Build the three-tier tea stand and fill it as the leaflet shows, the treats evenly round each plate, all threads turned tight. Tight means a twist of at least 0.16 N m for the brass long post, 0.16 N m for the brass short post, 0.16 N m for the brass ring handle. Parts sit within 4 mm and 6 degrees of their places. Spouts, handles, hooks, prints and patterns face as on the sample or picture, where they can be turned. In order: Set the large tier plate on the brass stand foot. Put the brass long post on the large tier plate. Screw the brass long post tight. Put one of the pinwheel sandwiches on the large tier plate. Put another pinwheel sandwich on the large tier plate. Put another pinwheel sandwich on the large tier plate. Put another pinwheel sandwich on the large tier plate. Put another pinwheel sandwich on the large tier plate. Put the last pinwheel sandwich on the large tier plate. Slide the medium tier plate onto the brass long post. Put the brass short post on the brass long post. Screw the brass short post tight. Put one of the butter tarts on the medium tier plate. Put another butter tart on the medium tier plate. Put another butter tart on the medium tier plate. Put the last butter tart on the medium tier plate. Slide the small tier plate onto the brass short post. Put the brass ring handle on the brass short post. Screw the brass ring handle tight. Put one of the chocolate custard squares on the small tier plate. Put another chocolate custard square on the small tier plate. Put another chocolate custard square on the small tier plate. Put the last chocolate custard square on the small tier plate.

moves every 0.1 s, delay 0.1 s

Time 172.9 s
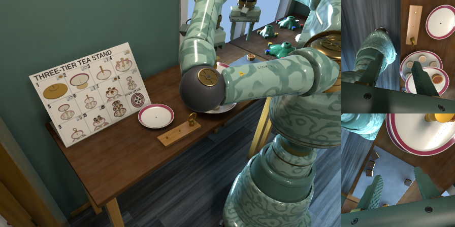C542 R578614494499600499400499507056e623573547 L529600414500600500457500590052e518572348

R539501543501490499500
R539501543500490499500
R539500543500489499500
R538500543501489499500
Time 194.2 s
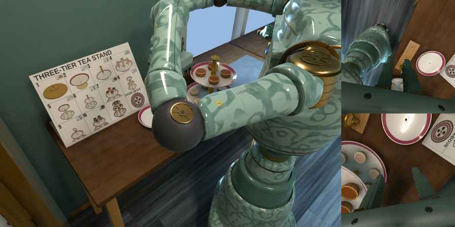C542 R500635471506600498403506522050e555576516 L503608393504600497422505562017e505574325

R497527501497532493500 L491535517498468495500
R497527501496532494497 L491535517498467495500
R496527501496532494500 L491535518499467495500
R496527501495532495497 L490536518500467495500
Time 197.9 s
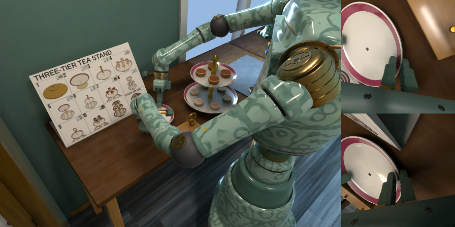C542 R489685467492590458518543589010e558606508 L483684434508590542482543411009e513620348

hold
R502487498 L501487501
R504474499 L503474502
R509463501 L508463504
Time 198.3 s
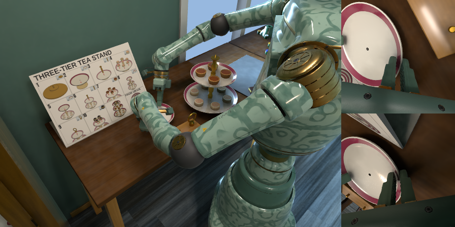C542 R490681467492590458518543589009e558605509 L483681434508590542482543412009e513619347

R514458503 L513457506
R518453505e511468529 L517451508
R520450505 L519449509
R521448506 L520447510
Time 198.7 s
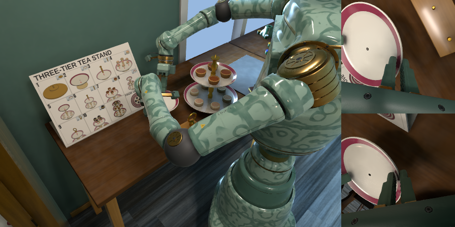C542 R496660470491590458518543589009e564591524 L490660436507590542482543411009e508610344

R521447505 L520447509
R521447505 L519447509
R521447505 L519447509
R521447505 L520446510
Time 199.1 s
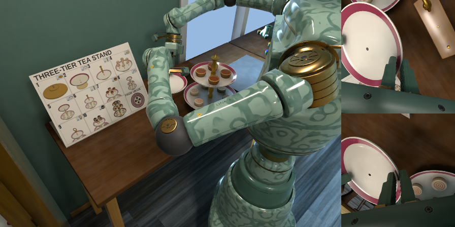C542 R504641473491591459518542589009e570581531 L498640439508590542482543411009e504602344

R522448506 L521447510
R527452507 L526451512500499499500
R533458510 L532457515
R542469513 L540468519
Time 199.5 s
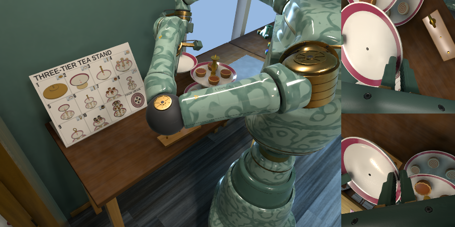C542 R514620477491591459518542589009e579569538 L508619443508590542482543411009e500590349

R549482516 L547481521
R553492517500498500500 L551491523
R553497516 L552496523
R552499516 L551498522
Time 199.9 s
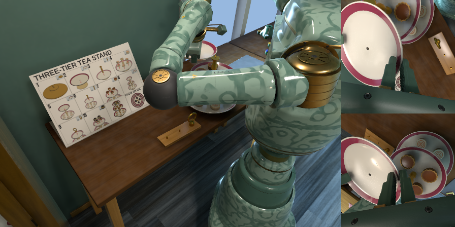C542 R534613485491590458518543588009e598566546 L528613451507591542482542411009e498581360

R549500514 L547500520
R535506509 L534506515
R521512503 L519511509
R509509498 L507508505
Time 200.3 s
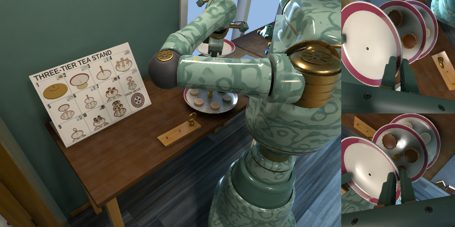C542 R551615491491590458518543588009e619569549 L545614457507591542482542411009e500578375

L502503503
R502500496501498500500
hold
hold
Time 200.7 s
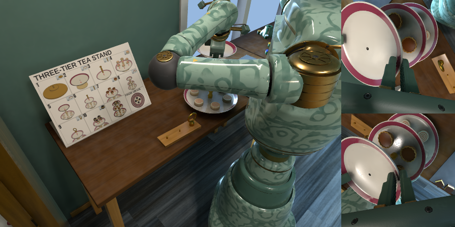C542 R553616492492590458519543589009e621570549 L546616457508591542482542411009e500579376

R502502495 L501501502
R503504495 L502503501
R503506495 L502505502
R502506496 L501506502
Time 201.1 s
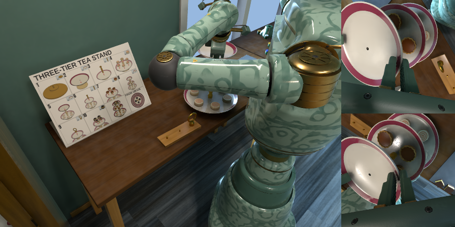C542 R553617491492590458519543588009e621570549 L547617457508591542482542411009e500580376

R501506496 L500506502
R501506496 L500505502
L500503502
hold
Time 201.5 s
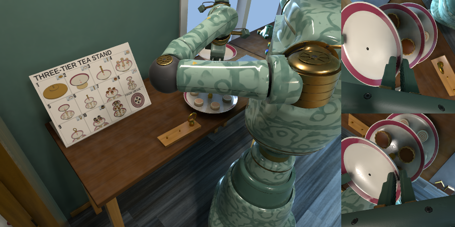C542 R553620491492590458519543588009e621571549 L547619457508591542482542411009e500582376

hold
R501504496 L500503503
R501507496 L500506502
R502506496 L500506502
R502503496 L500503502
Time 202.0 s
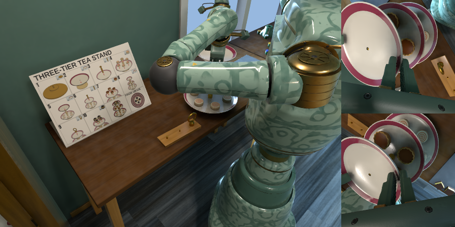C542 R553621491492590458519543588009e621572549 L547621457508591542482542411009e500583376

hold
R502501496
hold
hold
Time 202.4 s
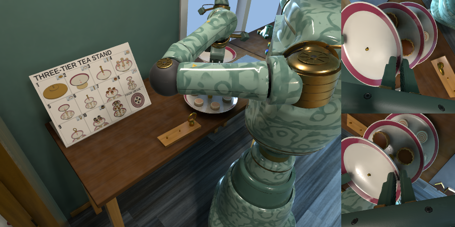C542 R553622491492590458519543588009e622572549 L547622457508590542482543411009e500584376

R502501496 L500501503
R502502496501498500510 L500502503499499500510
R502502496501498500509 L500502502499499500509
L501501501
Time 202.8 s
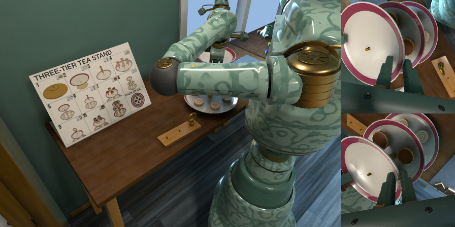C542 R553623491492590458518543589019e621572549 L547622458508591542482542411019e501584376

R500500499
R500498500 L500498499
R501491505 L500491496
R503483511 L499482493
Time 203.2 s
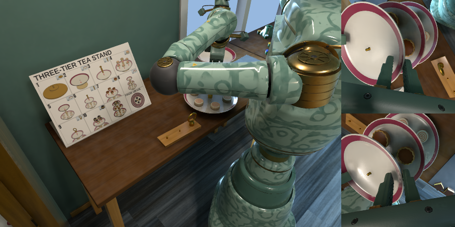C542 R553623491492591459517542589018e621572549 L547622458508591541483542411018e501584377

R507482520 L499473492e497483494
R510486528 L499468493
R509493527 L500472496
R507498520 L500480499
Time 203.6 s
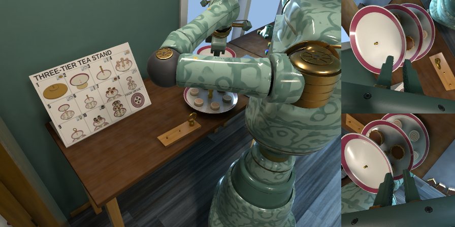C542 R557616500492591459517542589018e628571548 L546610455507591541482542411018e500576375

R504500511500500500500 L500489500
hold
hold
hold
B498501496
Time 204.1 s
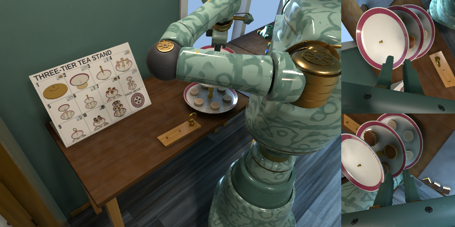C542 R558616504492591459517542589018e632572548 L546606455508591541482542411018e500571375

B493503484
B486506467
B479509451
B473512440
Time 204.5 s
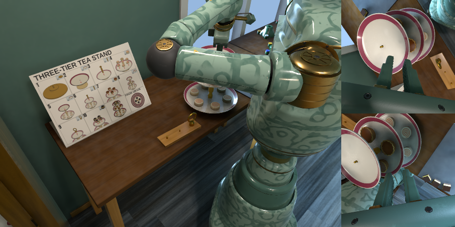C542 R564616505490591459522542588018e641572544 L550607456510591541478542412018e500572378

B471514434
B472514434
B474512438
B478510449
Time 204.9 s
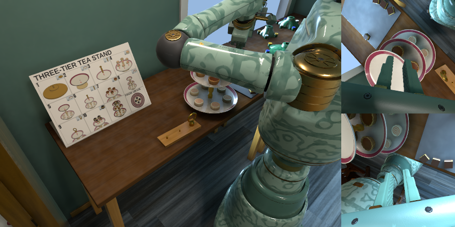C542 R593616501482591462538542582018e675572526 L570606456517591538462542418018e505572389

B484507463
B491503481
L498500500500500499500
hold
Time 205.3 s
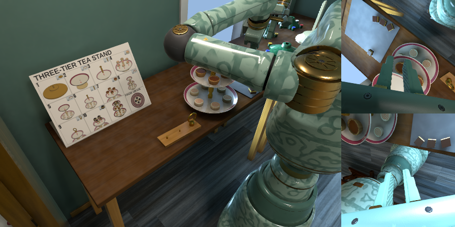C542 R609616497478591464547542578018e693572512 L581606454521591536452542423018e509572396

L499500501
hold
hold
hold
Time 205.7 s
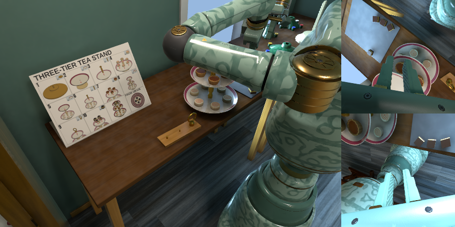C542 R609616497478591464547542578018e693572513 L580607455522591536453542422018e509572396

hold
L492508493498495501524
L483518485496488502500
L474527477494482503500
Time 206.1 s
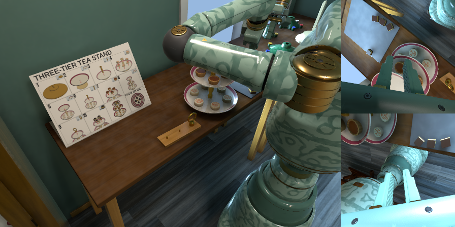C542 R609616497478591464547542578018e693572513 L579608454520591535455541421033e508572395

L468533473493479503500
L466536471492477502500
L466536471491477502500
L464536475490477501500
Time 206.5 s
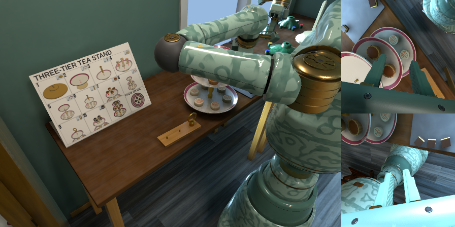C542 R609616497478591464547542578018e693572513 L566622444507595531480532407042e503573384

L463536480490477500500e493515476
L462536486491477500500e495518479
L461536491491477500500
L459536496491477499500
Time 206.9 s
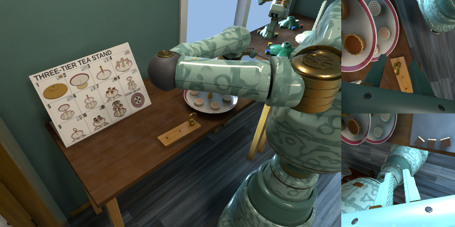C542 R609616497478591464547542578018e693572513 L550637435499598518514518403042e499579374

L459535498492477498500
L460534499493477497500
L464532499494479497500
L475527500496486498500
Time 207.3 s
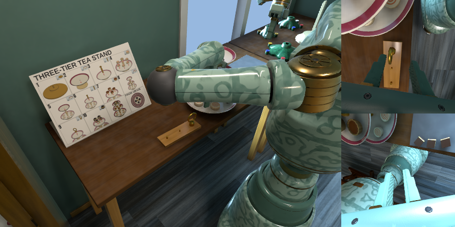C542 R609616497478591464547542578018e693572513 L532653435498600505547505412042e499586369

L487521500498493499500
L496511500499497500500
L499503500
hold
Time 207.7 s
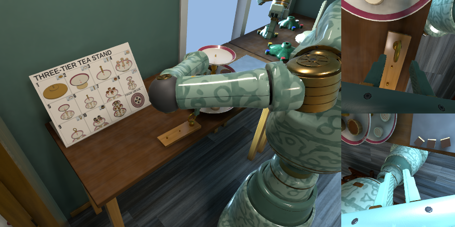C542 R609616497478591464547542578018e693572513 L524662435500600500559500420042e500591368

hold
L502502502500501500500
L503506504500502500500
L502514503
L501522501
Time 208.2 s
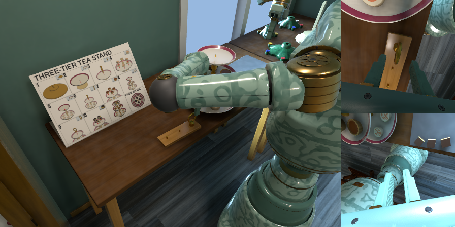C542 R609616497478591464547542578018e693572513 L525664436500600500558500419042e500591370

L501527500
L501530499
L500528499
L500522500
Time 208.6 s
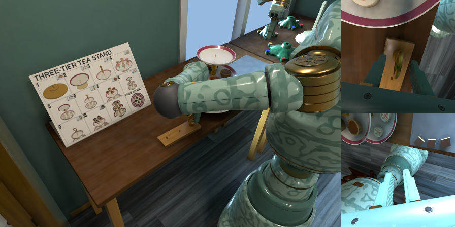C542 R609616497478591464547542578018e693572513 L525675436500600499558500419042e503598371

L501512500
L500504500
hold
hold
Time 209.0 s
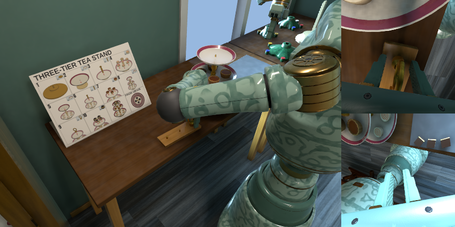C542 R609616497478591464547542578018e693572513 L525681436500600500558500419042e504602371

L501500499500500500460
L501500499500500500460
L500500500500500500467
hold
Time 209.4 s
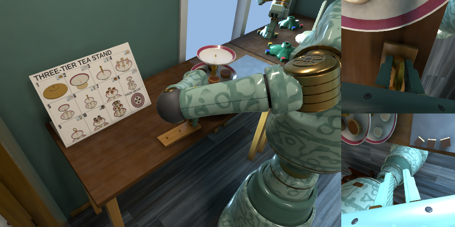C542 R609616497478591464547542578018e693572513 L525681436500600500558500419021e504602371

hold
hold
L501487500
L501474501500499500500
L502464505500497500500
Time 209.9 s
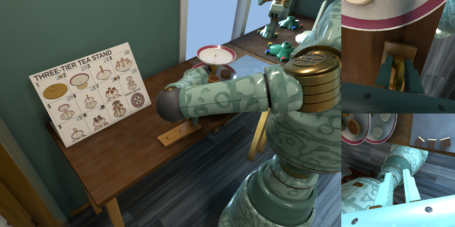C542 R609616497478591464547542578018e693572513 L525678436500600500558500419021e504601371

L505458508500495500500
L506452511500493500500
L507449512500492500500
L508448513500492499500
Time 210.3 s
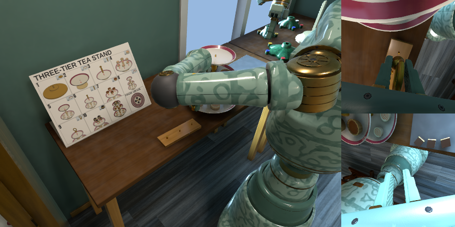C542 R609616497478591464547542578018e693572513 L527659440500600500565501424021e501591373

L507447513499492499500
L507447513499492500500
L508447513500492500500
L507448512500492500500
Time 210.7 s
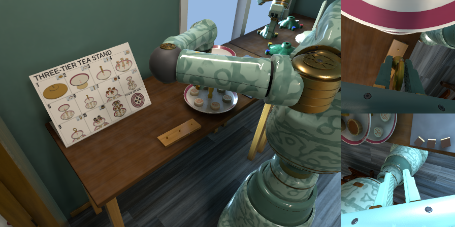C542 R609616497478591464547542578018e693572513 L531637445500600500574500432021e501576379

L508449514500492500500
L512456521500492500500
L518466530500492500500
L523482538500492500500
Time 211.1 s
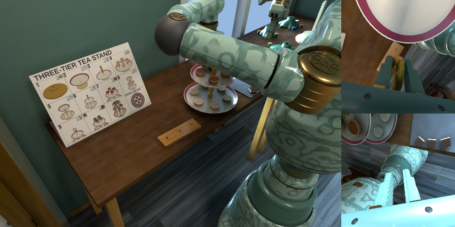C542 R609616497478591464547542578018e693572513 L536616453500600500581500442021e504560385

L526494542500492500500
L526499543501492500500
L525501541501493500500
L518506530501495500500
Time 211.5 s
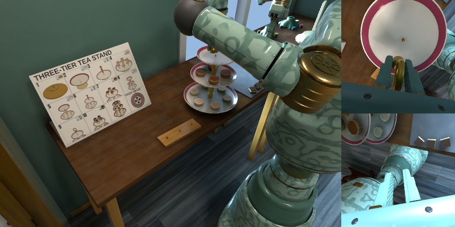C542 R609616497478591464547542578018e693572513 L547613470500600499588499452021e516556402

L511511517501497500500
L504509507
hold
hold
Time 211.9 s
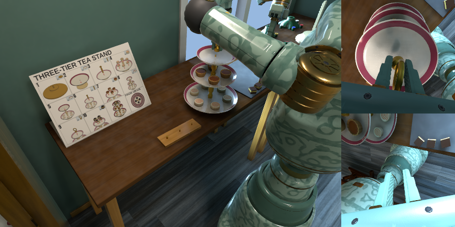C542 R609616497478591464547542578018e693572513 L551617477501600500589499455021e523558410

hold
L499500497
L497501495
L497503494
L498505495
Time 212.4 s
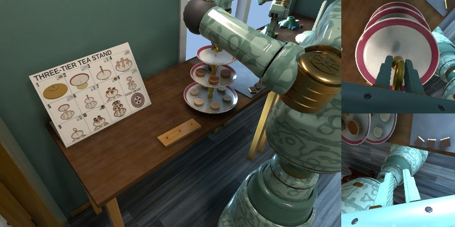C542 R609616497478591464547542578018e693572513 L551617476500600500589500455021e522558409

L500505497
L500505499
L500507499
L500509499
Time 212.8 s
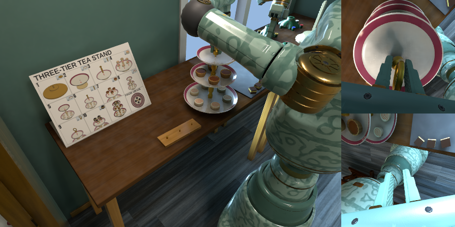C542 R609616497478591464547542578018e693572513 L550619475501600500589499455021e521560409

hold
L500502500
hold
hold
L500502500500523500500
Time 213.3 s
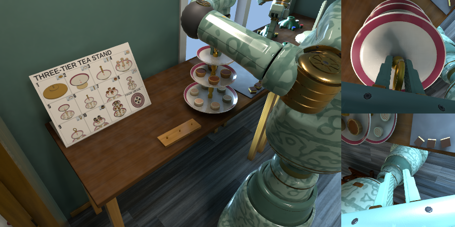C542 R609616497478591464547542578018e693572513 L550621475500600500589500455021e521561409

L500502500500546500500
L500502500500556500500
L500501500500557500500
L500501500500557499500
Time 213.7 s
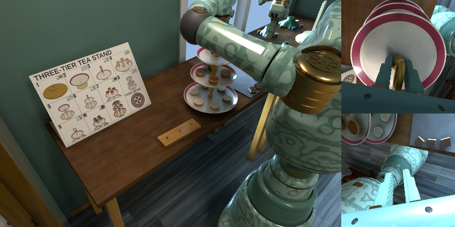C542 R609616497478591464547542578018e693572513 L550621475500600500554500416021e520566409

L500501501500556499500
L500501501500556499500
L499501501500557500500
L499500501501557500500
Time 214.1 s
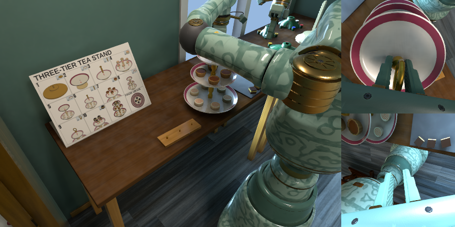C542 R609616497478591464547542578018e693572513 L550621475500600499473499404021e520574409

L500500501501557499500
L500500502500557499500e506522503
L500500502500557499500
L500500502501557499500
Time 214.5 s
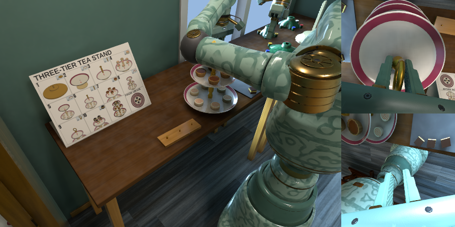C542 R609616497478591464547542578018e693572513 L550621475500600499410500456021e521582410

L500500502501557499500
L500500502501557499500e503509501
L501500502501553499500e501504500
L501500502501533499500
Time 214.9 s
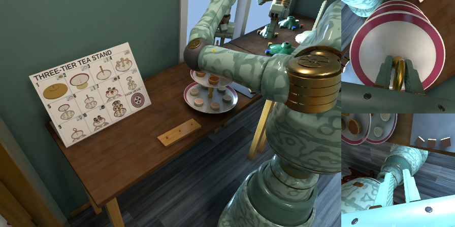C542 R609616497478591464547542578018e693572513 L550621474499600499407500537021e523588411

L501500502501513499500
hold
hold
L501500502500500500523
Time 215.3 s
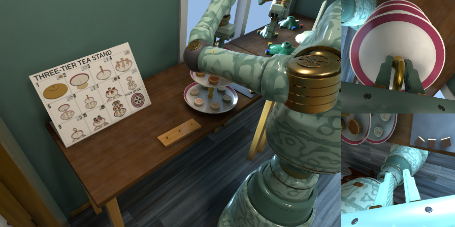C542 R609616497478591464547542578018e693572513 L550621475500600500422500563021e523589411

hold
hold
hold
L500499499500496500524
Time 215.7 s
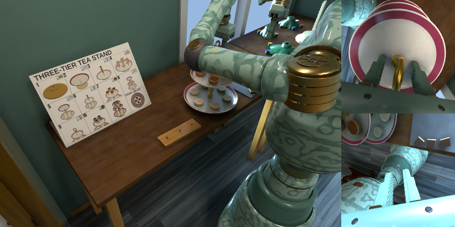C542 R609616498478591464547542578018e693572513 L550622475499600500422500563044e524589411

L500498499500475500500
L500497499500453500500
L500496500501442500500
L500495500501441500500
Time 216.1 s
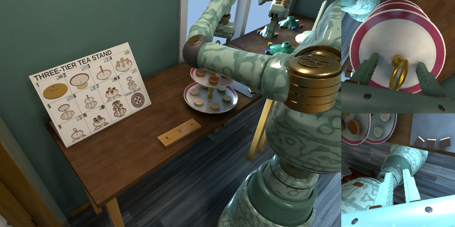C542 R609616497478591464547542578018e693572513 L550621475500600499405500531068e522584411

L500495499500440500500
L501495499500440500500
L501495500500440500500
L500496500500440500500
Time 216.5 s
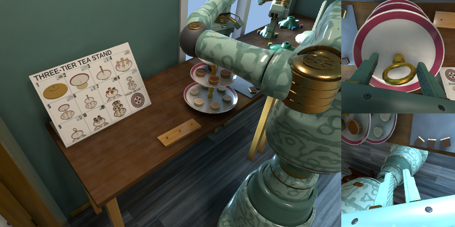C542 R609616497478591464547542578018e693572513 L550619475500600500416500446068e520574409

L500496499500440500500
L500495499500440500500
L500495499500441500500
L500496500500441500500
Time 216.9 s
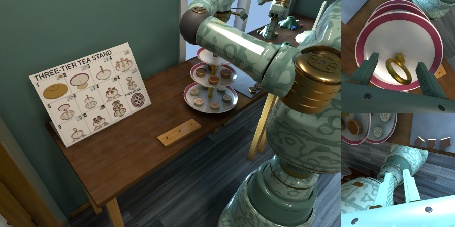C542 R609616497478591464547542578018e693572513 L550618475500600500491500400068e520564409

L500496500499441500500
L500495499499444500460
L500497499500465500460
L501499499500488500460
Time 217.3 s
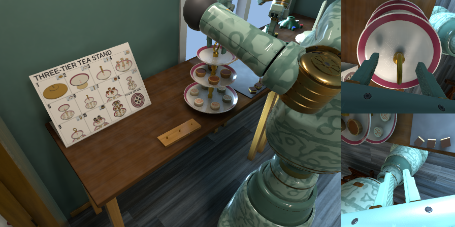C542 R609616497478591464547542578018e693572513 L550616475500600500570500429053e522554408

L500500499500499500472
L500500500
hold
L500500500500504500500
